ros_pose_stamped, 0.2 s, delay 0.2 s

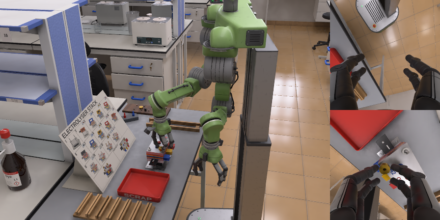R 326 119 120, -5 -5 -100, 66 -75 0, 26, tips 18 -21 146, 18 21 147, -18 20 146, -18 -20 147. L 113 347 131, 0 0 -100, -83 56 0, 93, tips 18 54 147, 18 -54 147, -18 -55 146, -18 55 147. Base. Camera 180 1517 1076, 8 -88 -48, -100 -8 -4
right_pose: {position: {x: 0.3263, y: 0.1193, z: 0.1201}, orientation: {x: 0.934, y: 0.354, z: -0.033, w: 0.014}}
right_gripper: {position: 0.0260}
right_thumb: {thumb_x: 0.0180, thumb_y: -0.0209, thumb_z: 0.1462}
right_index: {index_x: 0.0184, index_y: 0.0211, index_z: 0.1469}
right_middle: {middle_x: -0.0184, middle_y: 0.0200, middle_z: 0.1463}
right_ring: {ring_x: -0.0184, ring_y: -0.0201, ring_z: 0.1466}
left_pose: {position: {x: 0.1130, y: 0.3474, z: 0.1310}, orientation: {x: 0.470, y: -0.882, z: 0.000, w: 0.001}}
left_gripper: {position: 0.0926}
left_thumb: {thumb_x: 0.0184, thumb_y: 0.0542, thumb_z: 0.1466}
left_index: {index_x: 0.0184, index_y: -0.0544, index_z: 0.1467}
left_middle: {middle_x: -0.0184, middle_y: -0.0546, middle_z: 0.1465}
left_ring: {ring_x: -0.0184, ring_y: 0.0548, ring_z: 0.1465}
base: {forward: 0.0000, left: 0.0000, turn_left: 0.000}

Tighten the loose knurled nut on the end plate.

right_pose: {position: {x: 0.3384, y: 0.1190, z: 0.1202}, orientation: {x: 0.673, y: 0.739, z: -0.024, w: 0.027}}
right_thumb: {thumb_x: 0.0179, thumb_y: -0.0210, thumb_z: 0.1462}
right_index: {index_x: 0.0184, index_y: 0.0209, index_z: 0.1461}
right_middle: {middle_x: -0.0184, middle_y: 0.0204, middle_z: 0.1464}
right_ring: {ring_x: -0.0184, ring_y: -0.0203, ring_z: 0.1467}
left_pose: {position: {x: 0.1133, y: 0.3479, z: 0.1307}, orientation: {x: 0.470, y: -0.882, z: 0.000, w: 0.001}}
left_gripper: {position: 0.0929}
left_thumb: {thumb_x: 0.0184, thumb_y: 0.0541, thumb_z: 0.1466}
left_index: {index_x: 0.0184, index_y: -0.0549, index_z: 0.1466}
left_middle: {middle_x: -0.0184, middle_y: -0.0551, middle_z: 0.1464}
left_ring: {ring_x: -0.0184, ring_y: 0.0555, ring_z: 0.1464}
